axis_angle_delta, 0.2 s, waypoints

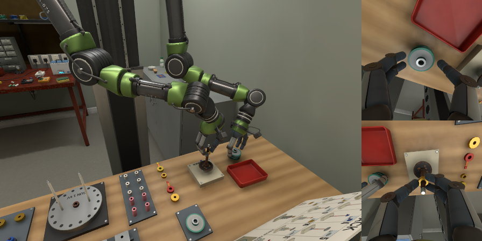R 393 246 126, 0 1 -100, 1 -100 -1, 12, tips 0 -14 146, 12 15 146, -12 15 146. L 364 412 51, 0 0 -100, 35 -94 0, 64, tips 0 41 146, 12 -40 146, -12 -40 147. Base. Camera 821 -75 561, -78 37 -51, 41 91 3

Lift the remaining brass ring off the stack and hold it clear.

right position: -0.1 -0.6 5.6; rotation: -0.91 0.38 -0.18 0.3; gripper: 0.0; thumb: 0.0 0.9 -0.3; index: 0.0 -0.8 -0.3; middle: 0.0 -0.7 -0.2
left position: 0.1 -0.6 3.1; rotation: 0.09 -0.79 -0.61 0.8; gripper: 6.4; thumb: 0.0 0.0 0.0; index: 0.0 0.0 0.0; middle: 0.0 -0.1 0.0
base: 0.0 0.0 0.0
